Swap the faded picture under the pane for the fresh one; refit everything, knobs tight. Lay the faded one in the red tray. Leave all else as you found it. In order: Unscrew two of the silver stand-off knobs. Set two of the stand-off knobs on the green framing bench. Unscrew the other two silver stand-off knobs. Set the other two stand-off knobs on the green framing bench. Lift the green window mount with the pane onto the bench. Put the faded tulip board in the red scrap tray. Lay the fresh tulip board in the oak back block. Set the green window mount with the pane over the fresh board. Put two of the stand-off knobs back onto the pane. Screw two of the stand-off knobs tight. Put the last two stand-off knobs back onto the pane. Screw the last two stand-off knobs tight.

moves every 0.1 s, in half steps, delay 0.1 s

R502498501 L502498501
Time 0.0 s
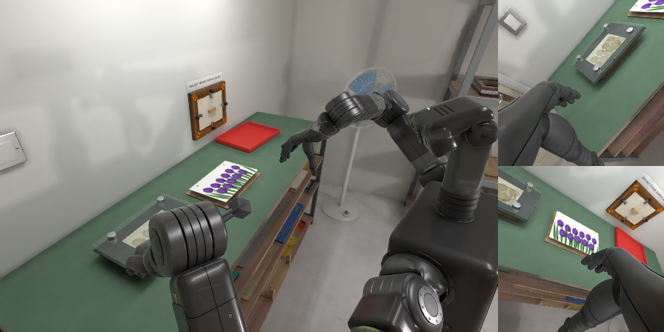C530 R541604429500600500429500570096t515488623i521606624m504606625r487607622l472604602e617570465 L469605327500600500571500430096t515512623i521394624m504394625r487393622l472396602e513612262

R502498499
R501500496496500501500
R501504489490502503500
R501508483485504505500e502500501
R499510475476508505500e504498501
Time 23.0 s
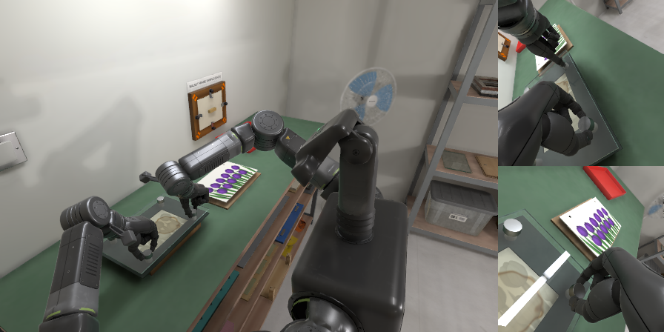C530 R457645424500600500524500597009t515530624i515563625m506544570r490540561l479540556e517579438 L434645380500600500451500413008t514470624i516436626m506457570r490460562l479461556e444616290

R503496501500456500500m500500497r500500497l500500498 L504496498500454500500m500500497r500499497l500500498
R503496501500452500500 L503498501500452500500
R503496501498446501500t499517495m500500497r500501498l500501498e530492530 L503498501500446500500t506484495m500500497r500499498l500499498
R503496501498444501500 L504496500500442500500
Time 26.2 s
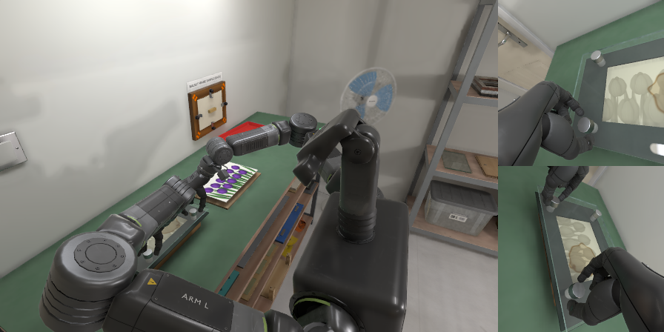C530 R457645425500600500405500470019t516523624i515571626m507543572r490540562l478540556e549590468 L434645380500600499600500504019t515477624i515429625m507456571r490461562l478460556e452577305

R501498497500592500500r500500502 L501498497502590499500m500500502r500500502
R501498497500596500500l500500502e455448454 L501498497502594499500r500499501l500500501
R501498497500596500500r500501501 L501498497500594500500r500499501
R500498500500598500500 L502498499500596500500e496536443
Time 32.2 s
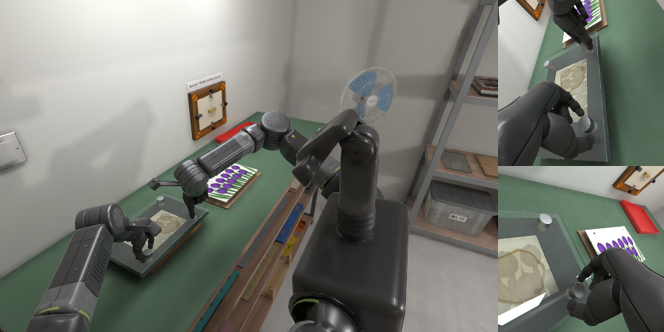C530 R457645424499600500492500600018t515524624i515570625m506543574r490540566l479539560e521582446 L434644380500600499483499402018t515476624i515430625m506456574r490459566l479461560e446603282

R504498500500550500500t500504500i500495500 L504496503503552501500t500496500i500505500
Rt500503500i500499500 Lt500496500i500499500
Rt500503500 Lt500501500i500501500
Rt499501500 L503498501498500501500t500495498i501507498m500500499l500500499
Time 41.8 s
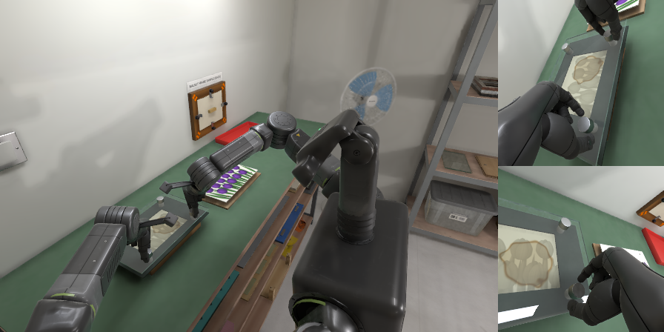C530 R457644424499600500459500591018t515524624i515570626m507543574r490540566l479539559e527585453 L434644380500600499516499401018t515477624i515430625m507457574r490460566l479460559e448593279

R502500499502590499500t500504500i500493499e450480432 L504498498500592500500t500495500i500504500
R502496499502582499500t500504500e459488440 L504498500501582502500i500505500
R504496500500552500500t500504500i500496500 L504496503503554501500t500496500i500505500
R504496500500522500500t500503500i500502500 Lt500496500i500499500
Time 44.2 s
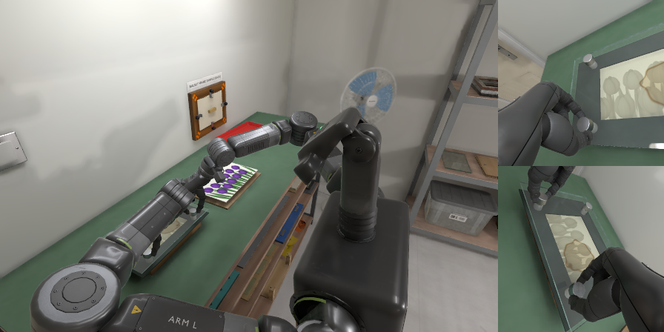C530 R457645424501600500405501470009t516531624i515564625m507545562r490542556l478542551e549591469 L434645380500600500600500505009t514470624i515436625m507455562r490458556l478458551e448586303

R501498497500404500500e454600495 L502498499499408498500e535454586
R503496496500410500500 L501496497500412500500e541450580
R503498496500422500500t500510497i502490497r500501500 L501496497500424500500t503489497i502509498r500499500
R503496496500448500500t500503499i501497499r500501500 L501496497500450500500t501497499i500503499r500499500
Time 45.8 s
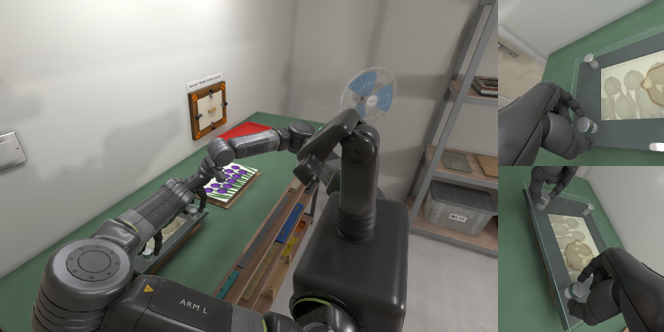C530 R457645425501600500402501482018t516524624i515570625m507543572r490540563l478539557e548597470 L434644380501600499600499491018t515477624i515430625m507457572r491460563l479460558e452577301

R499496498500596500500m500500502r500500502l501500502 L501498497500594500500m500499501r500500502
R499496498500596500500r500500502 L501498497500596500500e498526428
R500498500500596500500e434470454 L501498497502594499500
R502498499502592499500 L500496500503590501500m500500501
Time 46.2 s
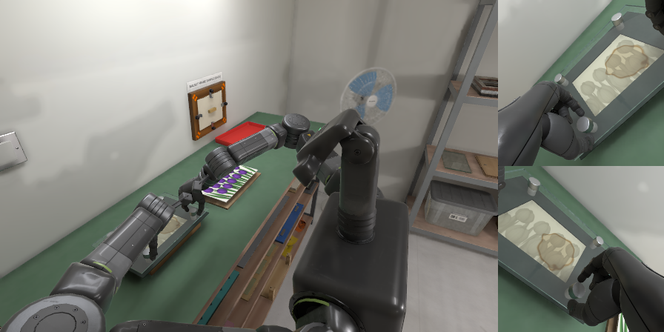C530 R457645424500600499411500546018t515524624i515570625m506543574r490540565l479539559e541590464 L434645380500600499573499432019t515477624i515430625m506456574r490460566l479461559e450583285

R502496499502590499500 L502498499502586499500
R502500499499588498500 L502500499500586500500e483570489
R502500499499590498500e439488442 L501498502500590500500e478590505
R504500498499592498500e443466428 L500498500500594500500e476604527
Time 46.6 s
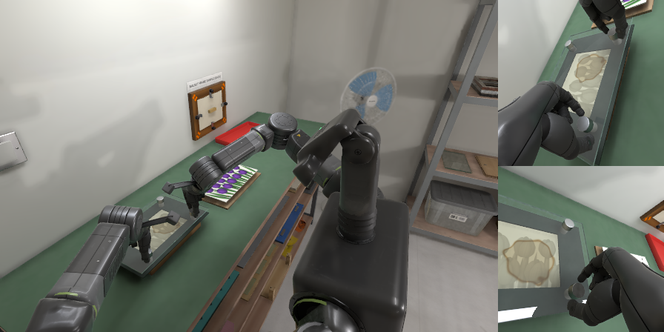C530 R457644424500600500454500589018t515524624i515570625m506543574r490541566l479539559e528587455 L434644380500600499522499402019t515477624i515430625m506457574r490460566l479461559e448591279

R502496499502592499500t500504501i500495500e449460425 L502498499500594500500t501495500i500504500e481586544
R502496499501586502500 L504498498500588500500
R503496501501566502500t500504500i500495500e466496454 L505496502503568501500t500495500i499504500
R504500500500534500500t500506500i500499500 L504496503501536502500t500496500i500502500
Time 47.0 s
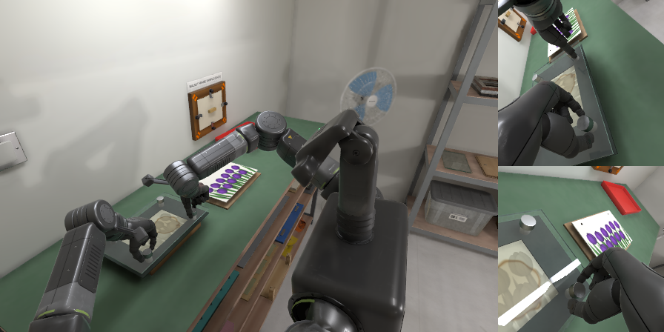C530 R457644424500600500514500599014t515526625i515567626m506543574r490541566l479539559e518581442 L434645380500600499461500408014t515473624i515432625m506457574r490460566l479461559e445608286

R504498500 Lt500496500i500499500
Rt500502500 Lt500499500i500502500
Rt500504498i501492498m500500499r500500499 L503498501500500500500t500494498i501508498m500500498r500500499l500500499
Rt500510496i502486496m500500497r500500497l500500498 Lt501488496i502514496m500500497r500500497l500500497
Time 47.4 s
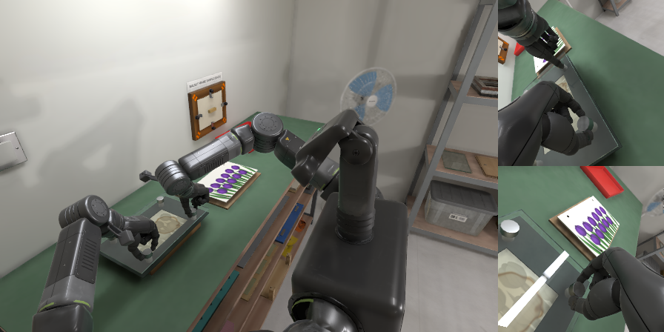C530 R457645424500600500529500596010t516530625i515567626m506543574r490541566l479539559e516581439 L434644380500600500447500415011t515470625i515433626m506456574r490460566l479461559e444609290

Rt500514495i502482494 Lt501486495i502515495m500500497
R503496501500496500500i502484495m500500497r500500497l501500497 L503496501500494500500t501486496i502514496m500500497r500500497l501500497
R503494501500470500500t501514496m500500497r500500497 L503496501500470500500m500500497r500500497
R503494501500442500500m500500497r500500497l501501498 L502496499498442501500m500500497l501499498
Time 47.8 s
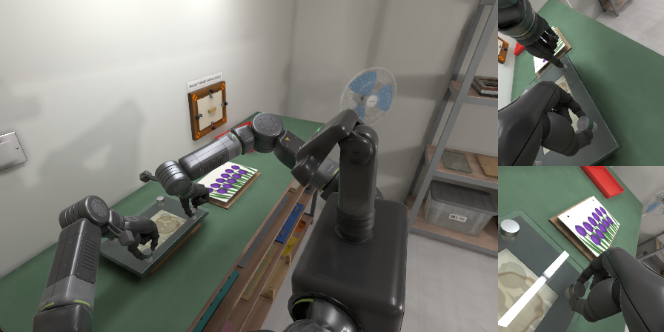C530 R457645424500600500529500596008t516531624i515564625m506543571r490540563l479539557e516581439 L434645380500600500447500415008t515469624i516436625m506456571r490460563l479461557e444609290

R503494501498420501500m500500497r500500497l500500498e542482541 L504494498499418503500m500500497r500500497l500500498e510466447
R503494501498410501500 L502496499501408502500
R502494499498406501500i502486496m500500497r500501497l500500498 L503496501500406500500t502486496m500500497r499500497l500500498e512454467
R502496499501406502500 L503496501502406499500
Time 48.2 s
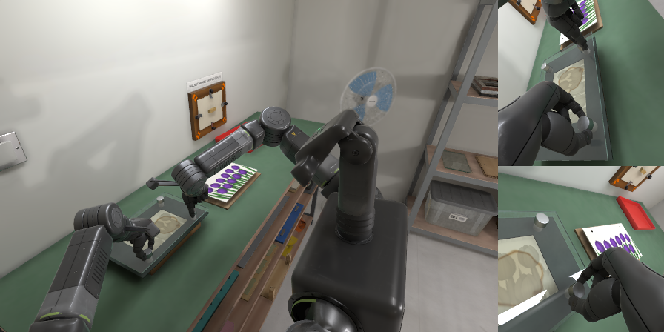C530 R457645424500600500480500598009t516530624i515564625m506543567r490540560l479540554e524578446 L434645380499600499494499400008t515469624i516436625m506456567r491460559l479461554e446604281

R502496499501406502500m500500497r500501498l500501498e564508559 L503496501500406500500m500500497r500499498l500499499e506448503
R502496499498404501500 L503496501500404500500
R502496499498402501500m500501498r499501499 L503496501500402500500e502452546
R502496499498402501500 L501496502500400500500m500499499r499499499l500499499
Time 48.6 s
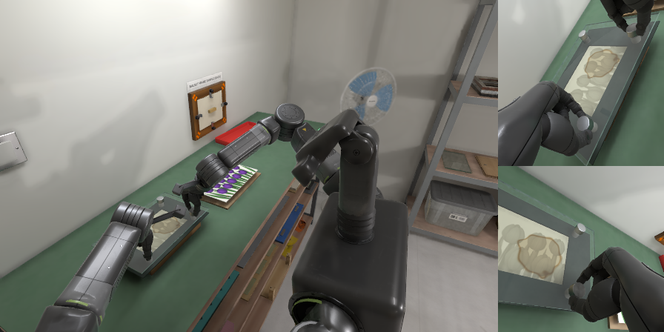C530 R457645424500600500424500565009t516530624i515564625m506544564r490541557l478541552e536580458 L434645380500600499555499417008t515469624i516436625m506456564r490459557l479460552e447594280

R502496499500404500500m500501499r500501499l500501499e555524539 L500496500500400500500
R502496499500404500500 L500496500500402500500
R502496499500408500500e531530524 L502496499500406500500t503485495r500498499l500499500e503478587
R502496499498410501500 L502496499498410501500
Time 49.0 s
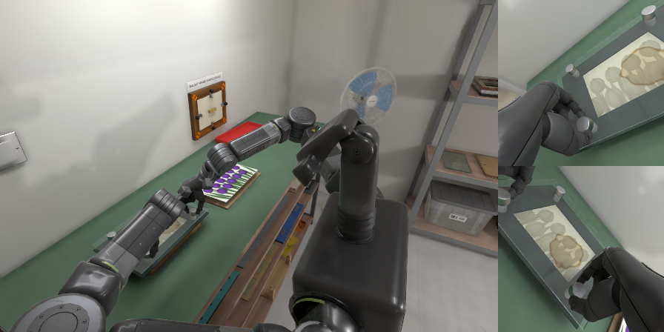C530 R457645424501600500400501505009t516530624i515564625m506545563r490542556l478542551e547586466 L434645380500600500595500469009t514470624i516437625m506455563r490458556l478459551e447588293

R501496497500412500500e498564517 L502496499498410501500
R501496497501408502500e476588511 L502498499499408498500e517484586
R501496497500406500500e459600499 L502496499499406498500e530462586
R502496499500408500500 L502496499499408498500e540450583
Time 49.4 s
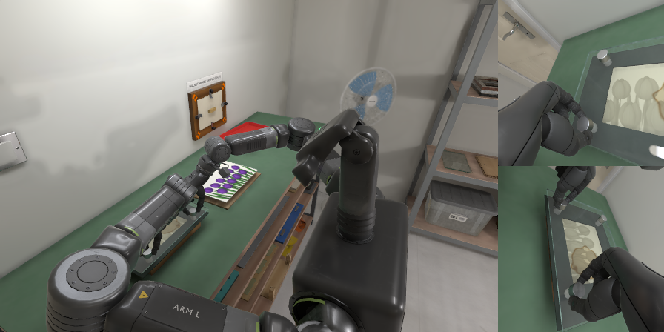C530 R457645424501600500415500447009t516530624i515564625m506545563r490542556l478542551e548598470 L434645380500600500596500529009t515470624i516437625m506455563r490457556l478458551e449585309

R504496498500414500500t499513496i502487496 L501496497499414498500t503487496i501511497e536466576
R503494496501438502500t500506499i501494499e456522478 L501496497500438500500t502494499i501505499
R501496497500464500500t500499500i500499500 L501496497500464500500t501500500i501500500
R501496497500486500500t501499500i500501500 Lt500501500i500499500
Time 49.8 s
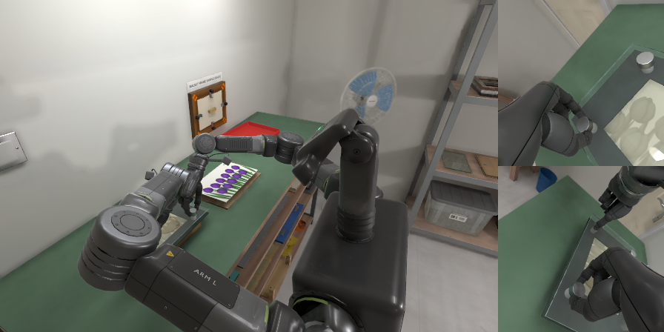C530 R457645425500600500452500412009t516531624i515564625m506545563r490542556l478542551e539608467 L434645380500600500569500573009t514470624i516437625m506455563r490457556l478458551e456579323

Rt500498500i500501500 L504496498501496497500i500498500
R503496496503520501500t500498500i500502500 L504498498501520497500t501501500i500498500
R502498499502550499500t500496500i500503500 L502498499501550497500t501503500i500497500
R502498499500578500500t499496500i500503500m500499505r500500503l500498504e549472524 L503498496499576498500i500497500
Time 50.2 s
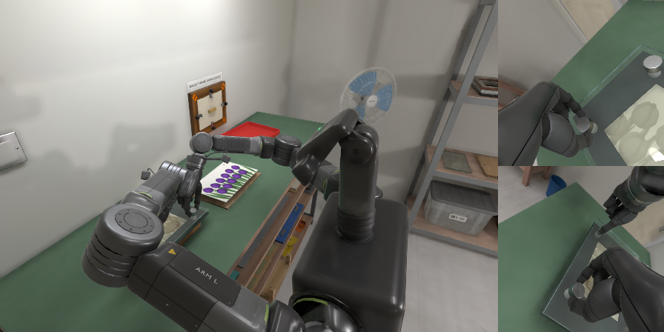C530 R457644424500600499461499408013t516528624i515566626m506545563r490542556l478542551e538609466 L434644380500600500562500579013t514472624i516434625m506455563r490457556l478458551e456579323

R501498497500590500500m500499506r500499504l500499503 L503498496500590500500t500503500m500501504r500501502l500501501
R503496496501594502500i500501500m500500506r500500505l501498505 L503498496500594500500i499499500m500501506r500502506l501502505e486492423
R501498497500596500500m500500504r500499504l501500503 L501498497502594499500i499499500m500500506r500501504l500501503
R500496496500596500500m500501504r500500503l500500503e509454495 L501498497500594500500m500500506r500503504l501501505e489506415
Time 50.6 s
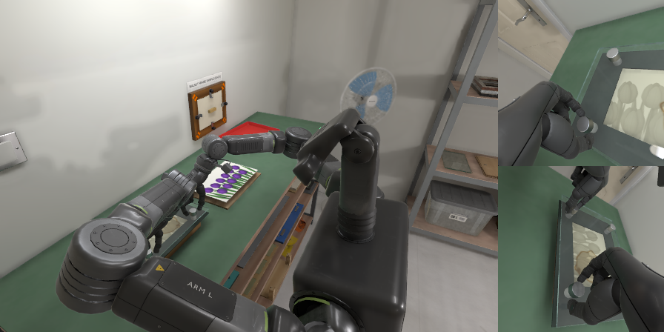C530 R457644425501600500416501446018t515524624i515570626m506544568r490542560l478540555e547603470 L434644380500600500596500529017t515476624i516431625m506456566r490458558l478459553e453577311

R500498496500594500500m500500502l500500502e493446488 L501498497500594500500i500499500m500500505r500502504l501501504
R501498497500596500500m500500502r500500502 L501498497500596500500m500501503
R499496498501598502500m500500502l500500501 L501496497502596499500m500500502r500500502l500500502e491532416
R499496498501598502500l500500501 L501498497502596499500r500500502l500500501e496528425
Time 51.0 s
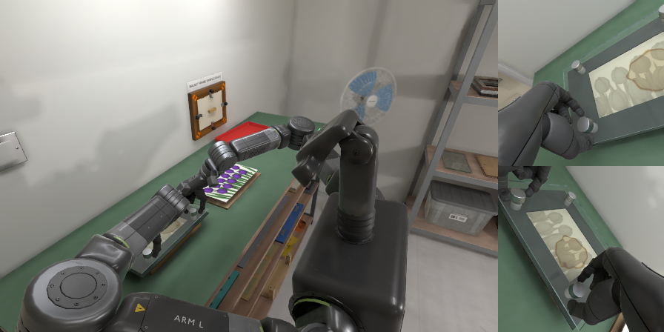C530 R458645425501600500400501508018t515524624i515570626m507544572r490542563l478540558e547593468 L434644380500600499594500465018t515476624i515430625m507457573r490460564l479461558e451579294

R501496497500596500500m500500502r500499501 L501498497502594499500e500522441
R502496499500594500500 L502500499500592500500r500499501
R502498499500588500500r500499501 L500498500500588500500
R502500499500586500500e438488447 L500498500502584499500e485558485
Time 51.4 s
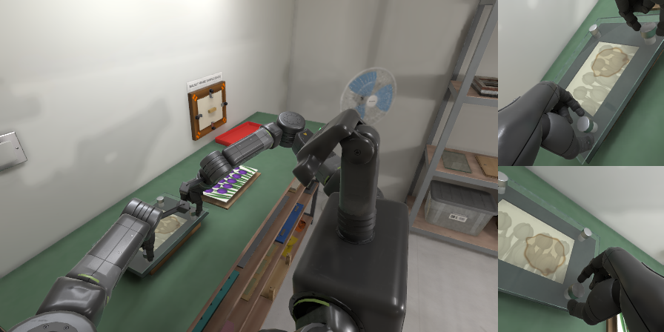C530 R457644424500600500426500567018t515524624i515570626m507544574r490541565l478540559e535587460 L434644380500600499554499416018t515476624i515430625m507457574r490460566l478461559e450584281

R502500499499588498500 L500498500502586499500e478584498
R502498499499592498500e442474431 L502498499500592500500e475602518
R502498499499594498500t500503500i500495500e448462424 L502498499500596500500t501497500i500503500e478600539
R502496499502590499500t499505500i500493500 L503498501500592500500t501495500i500504500
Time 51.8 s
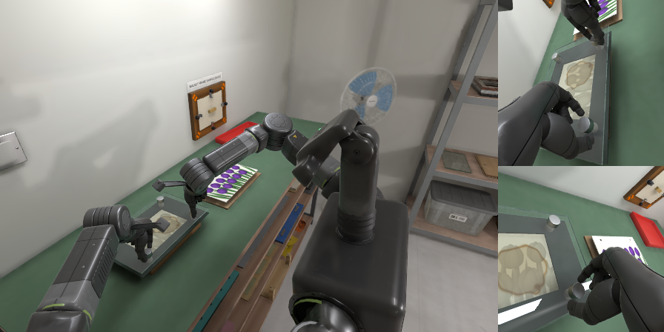C530 R457645424500600499477501597018t515524624i515570626m507544574r490540566l478540559e524585450 L434644380500600499498499400018t515476624i515430625m507457574r490460566l478461559e446599280

R504498500502576499500t500505500i501493500e462492446 L504498500501578502500i499504500
R504498500500546500500t500505500i500498499 L505496502501548502500t500496500i500504500
Rt500502500i500498499 Lt500496500i500499500
Rt501505499i501491498m500500499l501500500 Lt499500500i500501500
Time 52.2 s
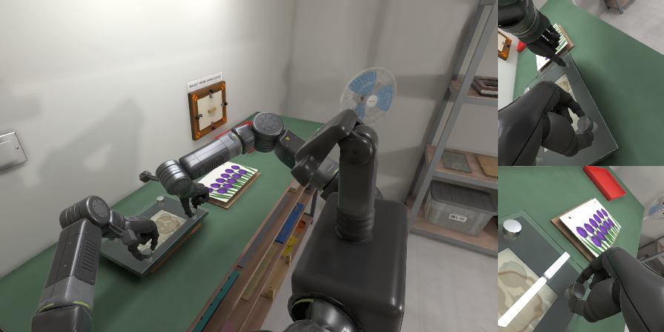C530 R457644424500600500528500596012t515528625i515566626m507544574r490540566l478540559e516581439 L434644380500600500448500414011t515472624i515434625m507457574r490460566l478461559e444608289

Rt501511497i502484496m500500497r500500497l501500498 L502498499500500500500t500494498i501507498m500500499r500500499l500500499
Rt501515495i503480494 Lt501488496i502513496m500500497r500500497l501500497
Rm500500497r500500497l501500497 Lt501485496i502515496
Rt501514496i503483495m500500497r500500497 L503496501i502514496m500500497r500500497l501499497
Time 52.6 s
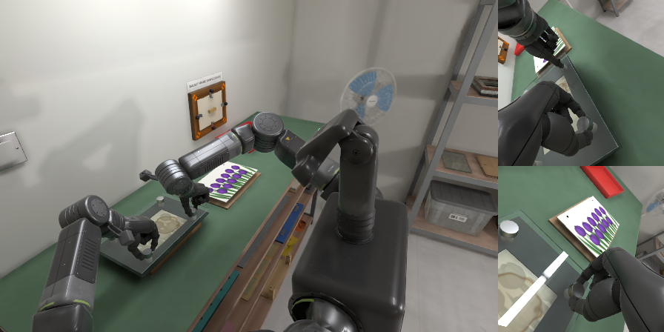C530 R457644424500600500529500596010t515530624i515564626m507544572r490540563l479540557e516581439 L434644380500600500447500415009t515470624i516435625m507456572r490460564l479461558e444608290

R502498499500482500500t500510497i502487496m500500497l500500498 L503496501501482502500t501487496m500500497r500500497
R502498499500452500500t500511497i502486496m500500497r500500497l500500498 L503496501501452502500i502512496m500500497l500500498
R502498499498426501500t500512496i502484495m500500497l500500498e538482536 L502496499500426500500t501488496m500500497r500500497l500500498e508476452
R502498499498412501500t501511497i502486496m500500497r499501497l500501498 L502496499500412500500
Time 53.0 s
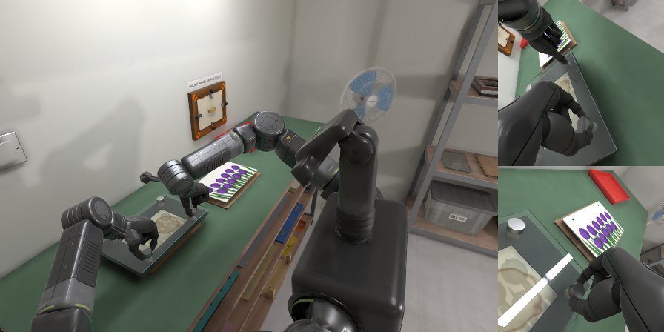C530 R457644424500600500515500599010t515529624i515564626m507544568r491540560l479540555e518580441 L434644380500600500459500409008t515470624i516436625m507456569r490460561l479460555e445608286

R502496499498406501500t501512496i502485495m500500497l500501498 L502494499500406500500t502488497m500500497r500499497l500499498e512450464
R502498499501406502500t501511497i502486496m500500497l500501498 L503496501500406500500i501512497m500500497l500499498
R502496499501406502500t501509498i502488497r500501499e564506559 L501494502500404500500t502489497
R502496499500406500500t501509498i502489497m500501498l500501499 L500494500500404500500m500499498r500499499l500499499e505454518
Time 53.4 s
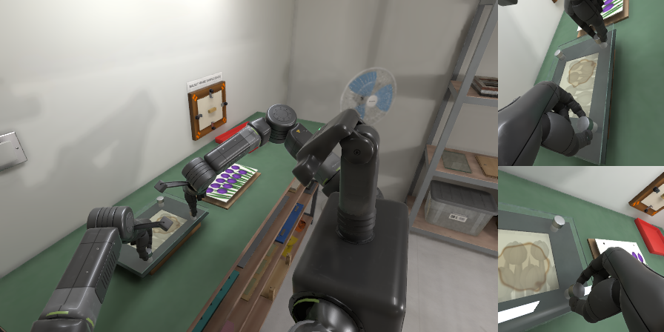C530 R457644424500600500455500589010t515529624i515564626m507544564r490541557l478541552e529578451 L434644380500600499519499402009t515470624i516436625m507456565r490459558l478459552e447599279

R502496499498404501500t501505499i501492498m500501499r500502499 L502496499500402500500
R504498498498402501500t501506499m500500501 L502496499500402500500e500462555
R504498500498402501500t501507498i502491497r500501500l500500501e560528545 L500496500501400502500r499499499
R504498498500402500500t500509498i501490497 L500494500501402502500
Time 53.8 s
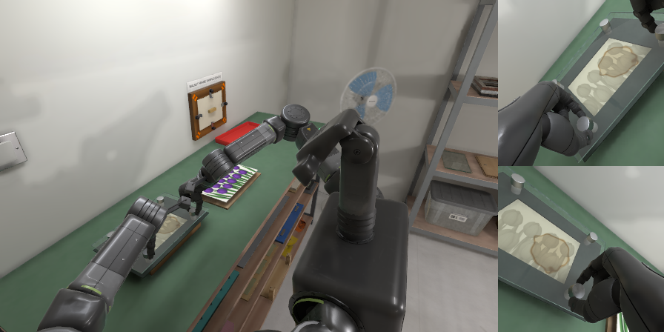C530 R457644424500600500410500543011t515528624i515564626m507545563r490543556l478542551e542582462 L434644380500600499575499434009t515470624i516436625m507455563r490458557l478458551e447591284

R502496499500406500500t501509498i502489497m499500500e535530527 L502494499500404500500e503472587
R502498499500410500500t502511497i502487496m500501499l501500499 L502496499500408500500
R500496500498412501500t502512497i502485496r500500499e501564520 L502498499500412500500
R500498500500412500500t502513497e483590516 L502500499499412498500e511492585
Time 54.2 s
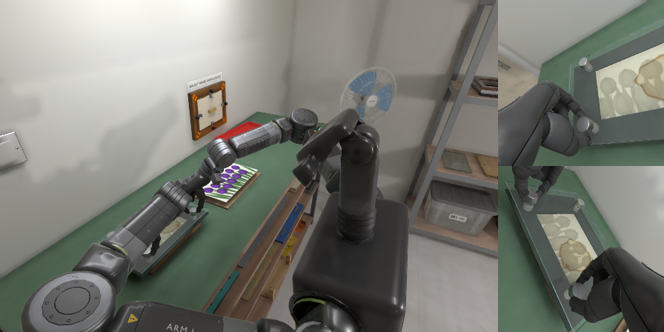C530 R457644424500600500401500488010t514529624i515564626m506545564r490543557l478542552e549588468 L434644380500600500599500486009t516470624i516436625m507455563r490458556l478458551e448586300

R502498499500408500500t502513496e464604506 L502500499499408498500e522470588
R502498499500406500500 L502498499500406500500e537452587
R504500498500410500500 L502496499500412500500e540456578
R502496499501428502500 L501494497500430500500
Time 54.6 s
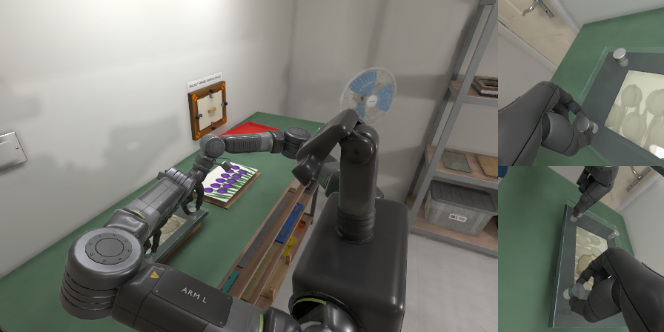C530 R457644424501600500431500427010t515530624i515563626m507545563r490543556l479542551e544605469 L434644380501600500585500553009t516470624i516436625m507455563r490458556l478458551e452581316

R501498497500458500500 L501496497500460500500
Rt501511497i502487496
Rt501506499i502491498
R504496498 L504498498
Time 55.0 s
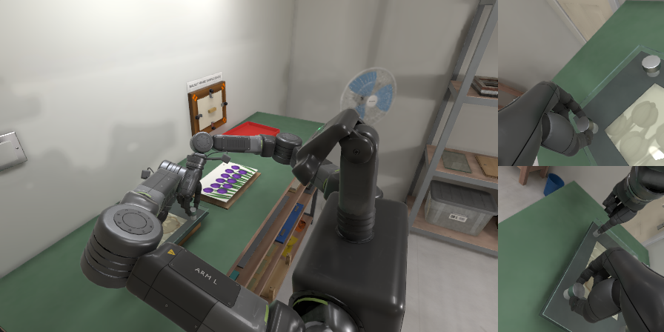C530 R457644424501600499459500409010t515530624i515563626m507545563r490543556l479542551e538608466 L434644380501600500563500577009t516470624i516436625m507455563r490458556l478458551e456579323

hold
R502494499t501506499i500493498m499499501r500500501l500500501 L501496497
R502490499m499499502 L501490497
R502486499r500500502l500499502 L501486497
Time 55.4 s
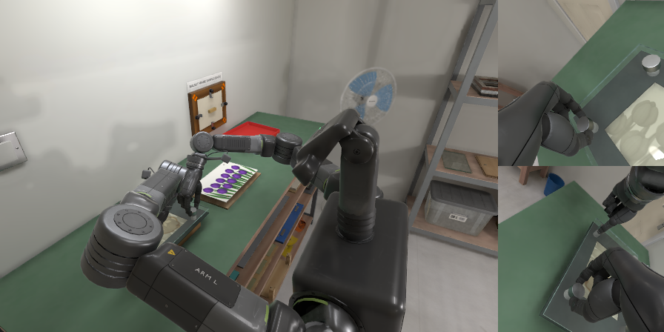C530 R457644424501600500459500409011t515529624i516564626m507545563r490543556l479542551e538607466 L434644380500600500564500577009t516470624i516436625m507455563r490458556l478458551e456579323

R502484499 L501486497
R501488497 L501490497
hold
hold
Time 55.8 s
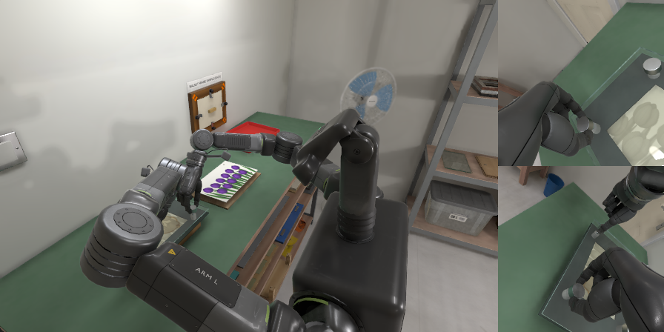C530 R457641425501600500459500409011t515529624i515564626m506544565r490543558l478541553e538606466 L434642380500600500564500577009t516470624i516436625m507455563r490458556l478458551e456578323

hold
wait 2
R502496495 L502498495
hold
hold
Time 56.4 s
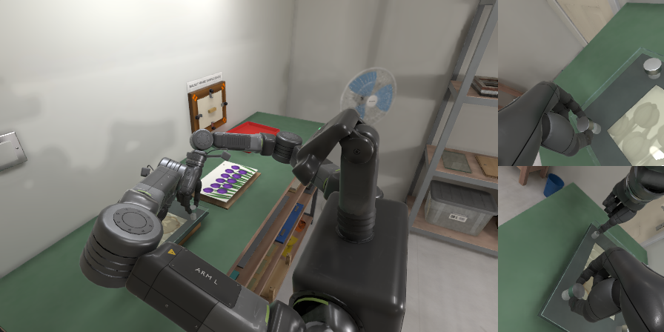C530 R457641424501600500459500409011t515529624i515564626m506544565r490543558l478541553e537606466 L434642380501600500564500577009t516470624i516436625m507455563r490458556l478458551e456578323

hold
R506494494500504500500 L504494495500508500500
R512494493500508500500 L511492492500518500500
R526496488501516502500 L525494484500540500500
R540502481500524500500 L538498477500560500500e495478444
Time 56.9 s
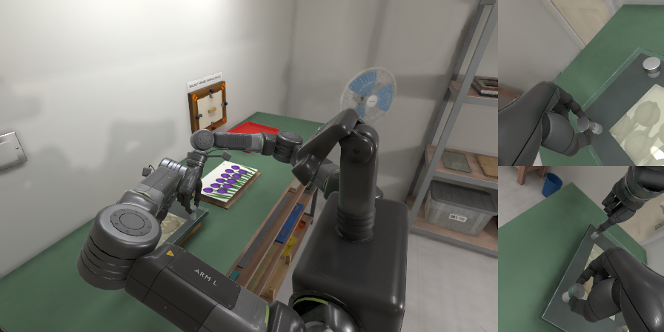C530 R458641424501600500456500410011t515529624i515564626m506544565r490543558l478541553e539606467 L435641379501600500568500574009t516470624i516436625m507455563r490458556l478458551e456577321

R550508475500532500500 L547504470500580500500e493478424
R557516471500536500500 L552512465500588500500e490488414
R560522472500538500500t501507498i501492498m500500501 L554520464500592500500e486504406
R558522473500538500500t502508498i502491498 L554522466502594499500e489510404
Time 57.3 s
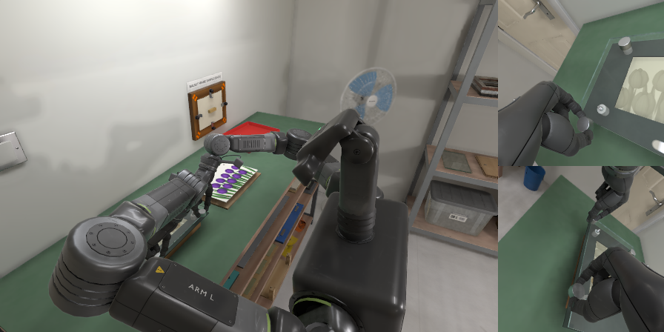C530 R466642420500600500442500418011t515529624i515564626m506544565r490543558l478541553e549606471 L442642375500600499592500540009t516470624i516436625m507455563r490458556l478458551e454573307

R557524471500538500500t502510497i502490497m500501499r499500499l500501499 L556526465502594499500
R557524471499538498500t502511497i502488496r499500498 L556526465500594500500
R558524473499538498500t501512497i501487496m500501498l500501498 L554528466500594500500
R558524473500538500500t501514496i501486496r500501499 L554528466499594498500e503544396
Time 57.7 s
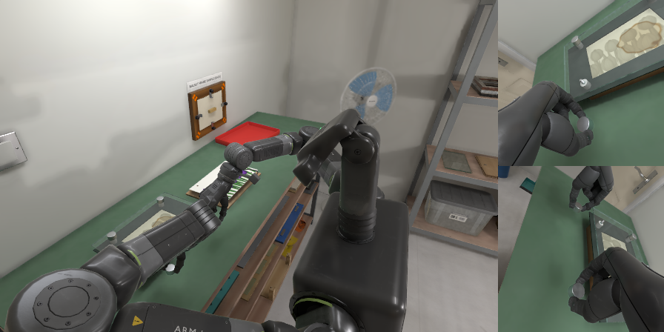C530 R479648414500600500421500439010t515529624i516563626m506545564r490542557l478542552e560605475 L454647368500600500595500468009t516470624i516436625m507455563r490458556l478458551e452577288

R558524473500538500500 L554528464499592498500e511542399
R556524474500536500500t502514496 L553526467500588500500e515540406
R548524479499532498500 L544526472502576499500t500488497e517536425
R536526483499524498500 L534528479502560499500e512532450
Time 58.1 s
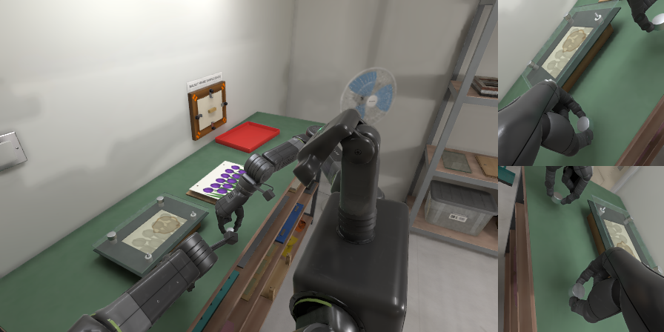C530 R490653409500600500408500461010t515529624i515563626m506545563r490543556l478542551e567605476 L464653361500600499558500418009t516470624i516436625m507455563r490458556l478458551e454585268

R521524489500514500500 L518524488500536500500
R512524493500506500500 L512524493500518500500
R506518499500502500500 L504516498500506500500
R503510501 L502512499
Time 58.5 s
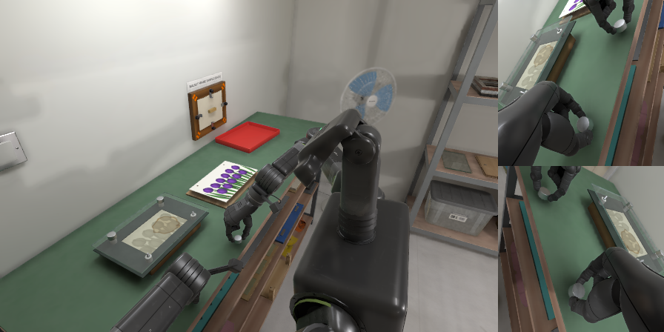C530 R495658407500600500404500472010t515529624i515563626m506545563r490543556l478542551e567607476 L469658358500600500532500405009t515470624i516436625m507455563r490458556l478458551e455590262

R502502499
hold
hold
hold
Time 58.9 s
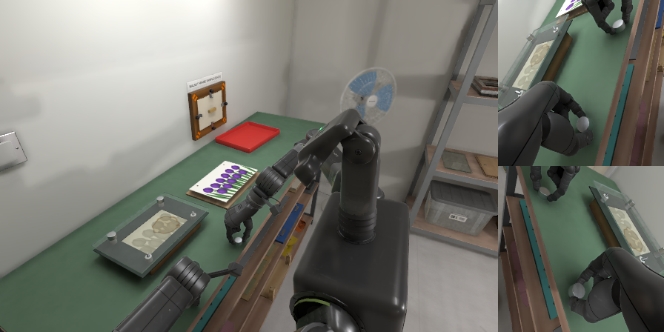C530 R495660407500600500404500472010t515529624i515563626m506545563r490543556l478542551e567608476 L469660358500600500531500405009t515470624i516436625m507455563r490458556l478458551e455591262

hold
hold
R501498502
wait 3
R502498499500498500500t501507498i501493498 L502498499500496500500t501494498i501506498
R502498499500494500500t499500500i500499500 L502498499500494500500t499500500i500501500
